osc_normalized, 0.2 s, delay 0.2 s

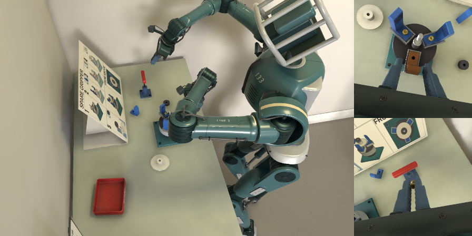R 564 -174 1060, 51 5 -86, 11 -99 1, 9. L 396 46 983, 43 18 -88, 37 -93 -1, 38. Base. Camera 249 908 2006, 12 -63 -77, -98 -18 -1

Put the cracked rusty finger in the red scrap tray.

[0.000, 0.000, 0.000, 0.000, 0.000, 0.000, 1.00, 0.000, 0.000, 0.000, 0.000, 0.000, 0.000, 0.85, 0.000, 0.000, 0.000]
